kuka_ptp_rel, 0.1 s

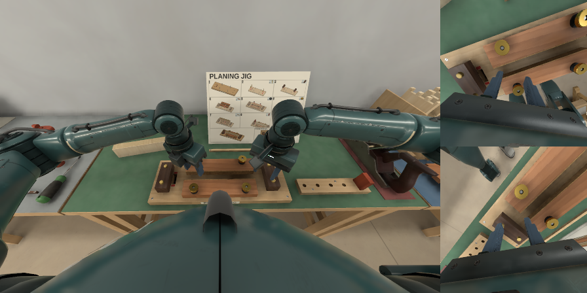R joints 80 45 -88 125 81 -90 -67, 352 -140 111, 0 0 -100, 55 84 0, 45. L joints 69 37 -77 119 76 -91 49, 369 86 100, 1 -12 -99, -51 -86 10, 45. Torso joints 434. Base. Head 0 49. Camera 107 0 509, 66 0 -75, 0 -100 0

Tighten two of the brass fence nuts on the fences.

R: PTP_REL {A1 -0.18, A2 -1.86, A3 -0.63, A4 0.41, A5 -0.64, A6 0.14, A7 -6.71}
L: PTP_REL {A1 -0.15, A2 -1.12, A3 0.48, A4 -1.88, A5 -0.58, A6 -1.28, A7 8.00}
